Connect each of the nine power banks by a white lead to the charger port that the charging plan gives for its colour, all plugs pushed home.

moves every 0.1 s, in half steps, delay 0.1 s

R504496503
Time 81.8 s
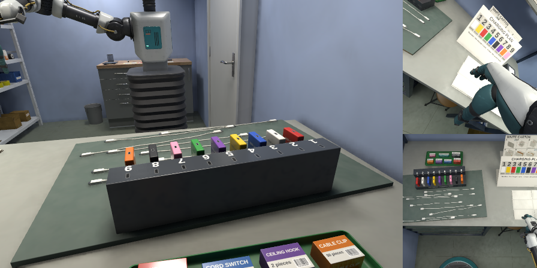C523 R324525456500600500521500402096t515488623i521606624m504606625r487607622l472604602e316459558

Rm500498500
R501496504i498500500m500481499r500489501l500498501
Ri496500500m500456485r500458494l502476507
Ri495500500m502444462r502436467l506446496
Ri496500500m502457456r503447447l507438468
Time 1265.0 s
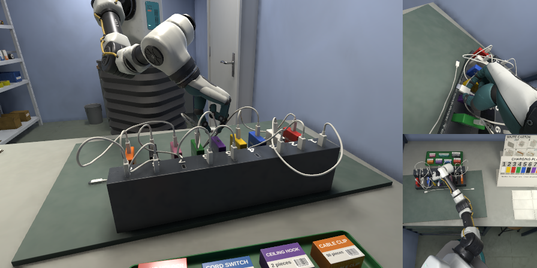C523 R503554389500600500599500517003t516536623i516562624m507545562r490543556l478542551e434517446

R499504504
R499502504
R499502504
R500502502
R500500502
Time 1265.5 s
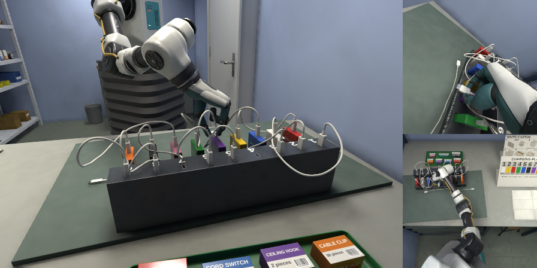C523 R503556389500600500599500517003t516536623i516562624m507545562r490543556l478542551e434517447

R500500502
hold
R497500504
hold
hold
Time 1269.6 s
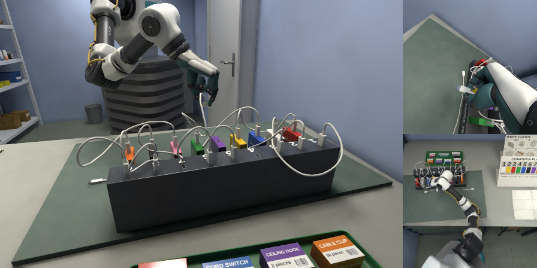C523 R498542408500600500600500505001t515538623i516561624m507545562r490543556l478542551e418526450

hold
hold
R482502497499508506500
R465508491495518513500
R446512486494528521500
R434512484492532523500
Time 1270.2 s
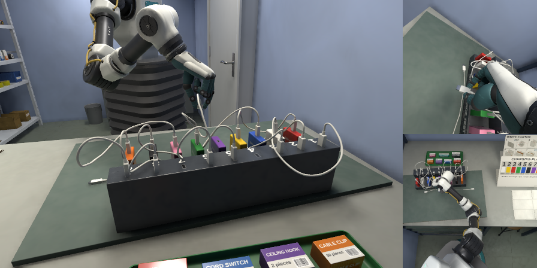C523 R491544406492600498600508494001t515538623i516561624m507545562r490543556l478542551e415527450

R422510479489538524500
R416508480487542526500
R418502483483544525500
R419496485481544523500
R421490487480544521500
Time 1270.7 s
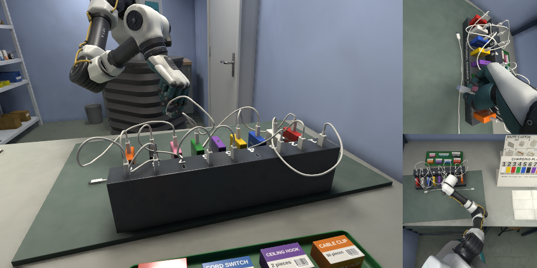C523 R471546401470595493588524458001t515538623i516561624m507545562r490543556l478542551e403527451

R423484488476544518500
R427478490475544514500
R430474495473542511500
R433470498470542509500
R437466500468540506500
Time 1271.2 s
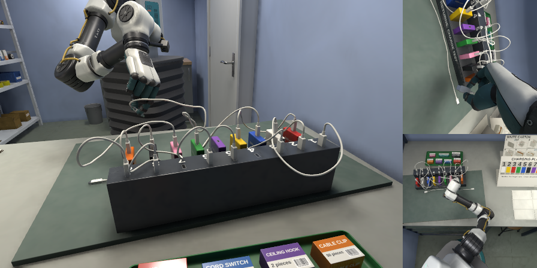C523 R451541398457589487562520424001t515538623i516562624m507545562r490543556l478542551e392526452

R447466502471536505500
R457468504475530501500
R469474504480522500500
R479478502484516499500
R491488502492508500500
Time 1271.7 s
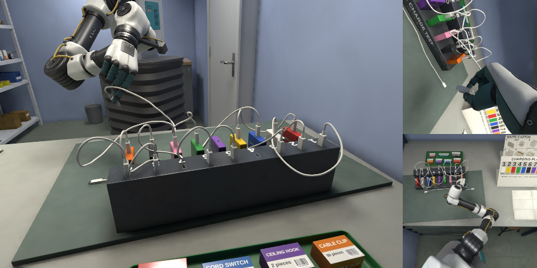C523 R441534398452585480542502409001t515538623i516562624m507545562r490543556l478542551e385524453

hold
hold
hold
hold
hold
R506498503
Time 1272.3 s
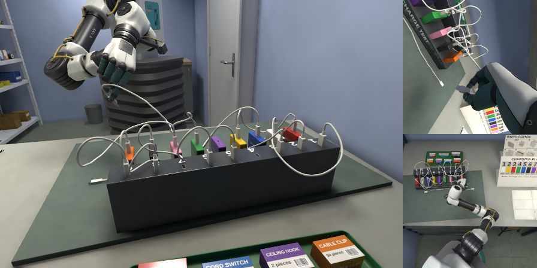C523 R440533398451585480541502409001t515538623i516562624m507545562r490543556l478542551e385524453

hold
hold
R502498500
hold
hold
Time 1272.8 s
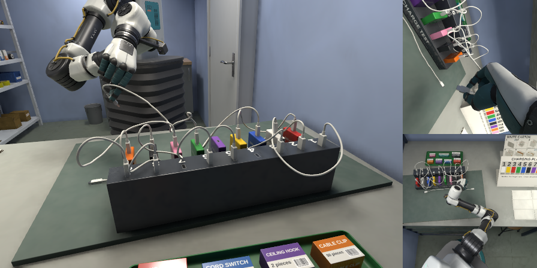C523 R440534398451585480541502409001t515538623i516562624m507545562r490543556l478542551e386525453

hold
R504496503 B502501501
B507505506
B516511512
B525518519
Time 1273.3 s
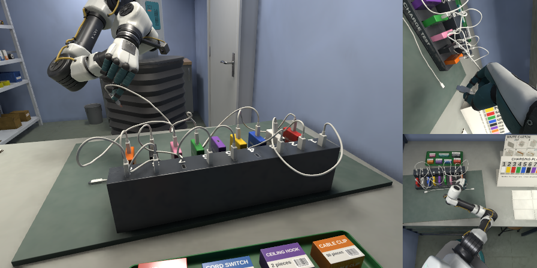C523 R446533398452585479543501410001t515538623i516562624m507545562r490543556l478542551e392526453

B532523525
B538528530
B543531534
B545533536
R502498502 B546534537
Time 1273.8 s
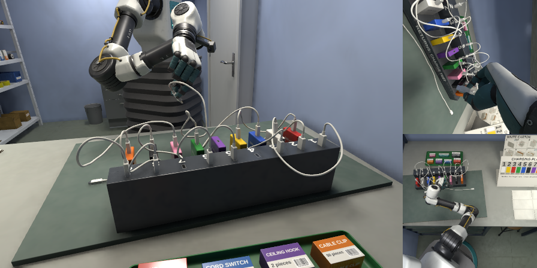C523 R491533405455585474553502415001t515538623i516561624m507545562r490543556l478542551e430526453

B546534536
B544532534
B540529532
B534525528
B526519521
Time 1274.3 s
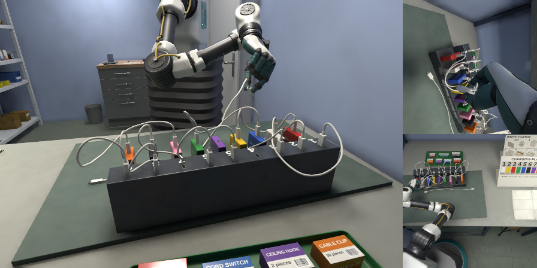C523 R537534417458585468563502422001t515538623i516562624m507545562r490543556l478542551e469525457

B519513515
B511507508
hold
hold
hold
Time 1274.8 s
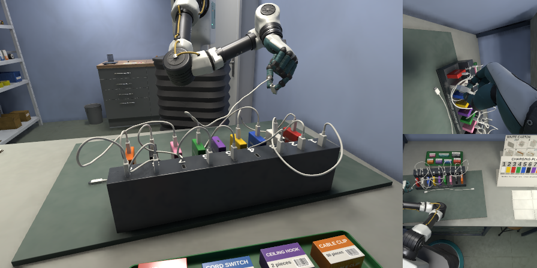C523 R546534420459585467565502424001t515538623i516561624m507545562r490543556l478542551e477524458

hold
hold
hold
hold
hold
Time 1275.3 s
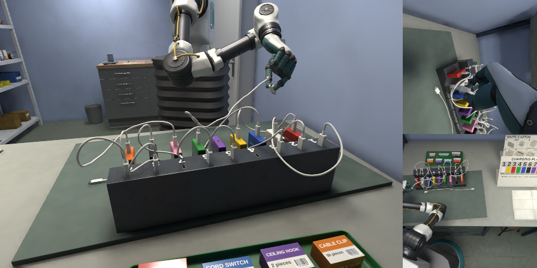C523 R546534421459585467565502424001t515538623i516561624m507545562r490543556l478542551e478526458

hold
R488492490491504502500
R476488475483510505500
R463480460474516509500
R456476453468518510500
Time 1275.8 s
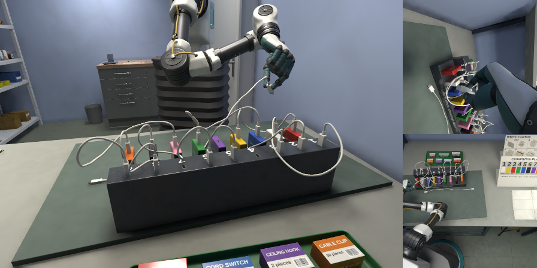C523 R541532415454580461560496420001t515538623i516561624m507545562r490543556l478542551e475523457

R450466450461518513500
R449460448457518514500
R455454439461518515500
R463452426469520515500
R474456410490524508500
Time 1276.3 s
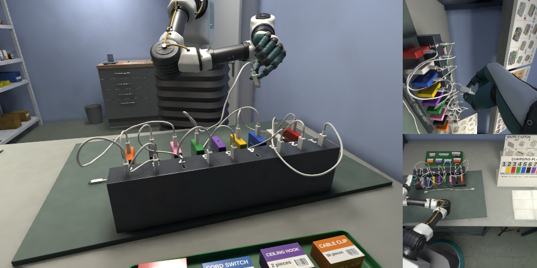C523 R529521399438559447549476416001t515538623i516561624m507545562r490543556l478542551e469514451

R482464399510528502500
R481468395524530492500
R478478398531526485500
R477502404526516480500
R480534413516506479500
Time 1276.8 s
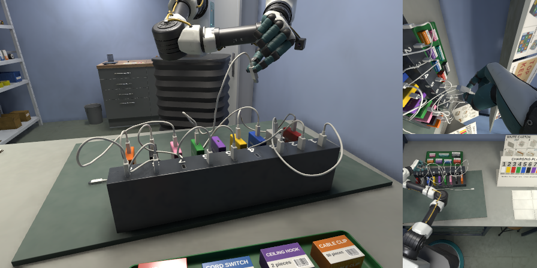C523 R523517374434570473528490404001t515538623i516561624m507545562r490543556l478542551e475499441

R483562430506498481500
R488576445501494484500
R494576464498494489500
R500572480497494493500
R503562493
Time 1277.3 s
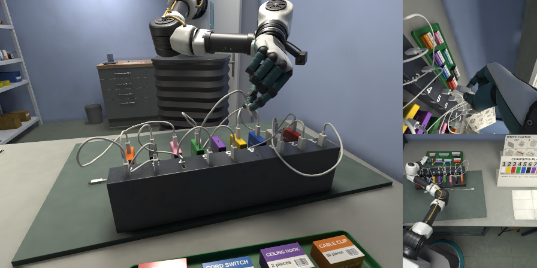C523 R520534361442577473528488405001t515538623i516561624m507545562r490543556l478542551e474502443

R504550499
R504538501
R502526500
R500512502
hold
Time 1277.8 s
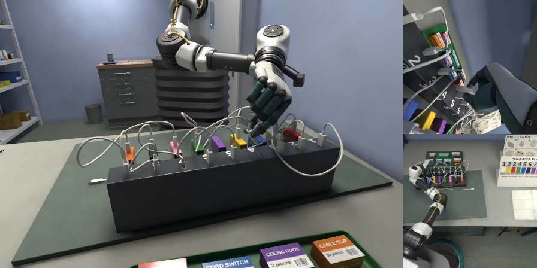C523 R521543360443577472529488405001t515538623i516561624m507545562r490543556l478542551e477510446

hold
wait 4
R498494502
hold
hold
hold
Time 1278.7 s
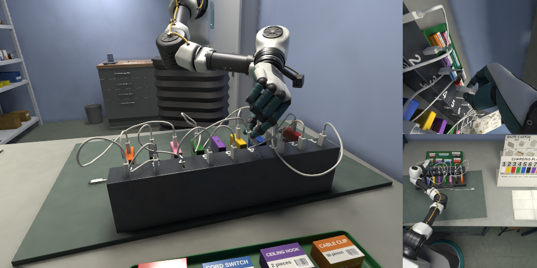C523 R520543360443577472529488405001t515538623i516561624m507545562r490543556l478542551e476509446

R502498502499500506500
R504500501497500514500
R510504502496500522500
R512504502493502529500
R514506503492502533500
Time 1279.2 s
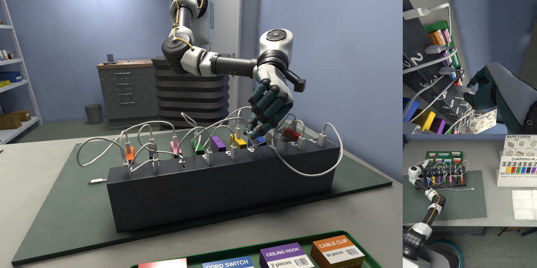C523 R521544359435570471530489405001t515538623i516561624m507545562r490543556l478542551e486516450

R514508503493502535500
R514508503494500533500
R511506504493500529500
R507502503492500521500
R504500503495500513500
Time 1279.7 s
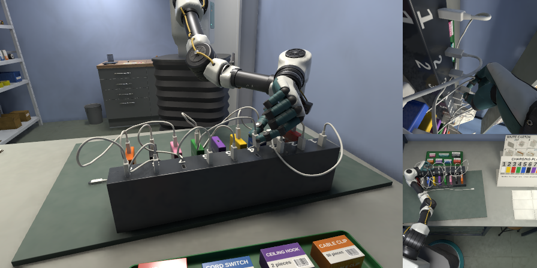C523 R524546359418548469532492405001t515538623i516561624m507545562r490543556l478542551e502521456

R500498502497500507500
hold
hold
hold
hold
hold
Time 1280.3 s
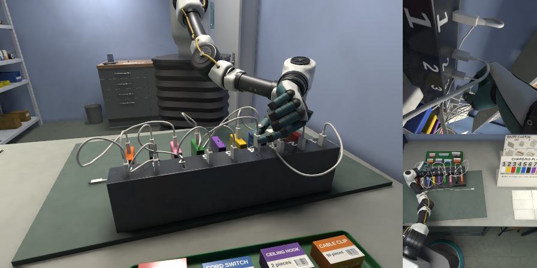C523 R524546359416544468532492406001t515538623i516561624m507545562r490543556l478542551e503521457

R497496504
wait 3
R499496504499498504500
R499498504499498506500
R501500506499498508500
R501500504497500507500
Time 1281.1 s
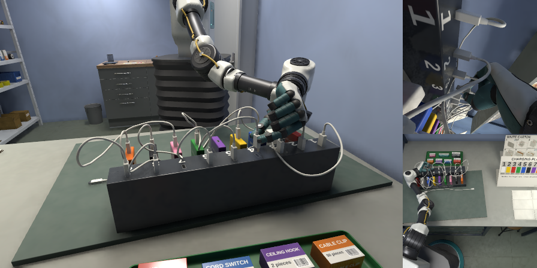C523 R524546359415541467533493406001t515538623i516561624m507545562r490543556l478542551e503521457

R501500504497500506500
R499500504497500506500
R499500504
R499500504500500502500
R500498502
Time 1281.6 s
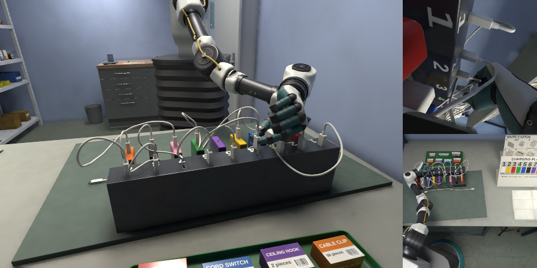C523 R524547359413537466534492406001t515538623i516561624m507545562r490543556l478542551e505522458

R500498502
hold
hold
hold
R501494504507500497500
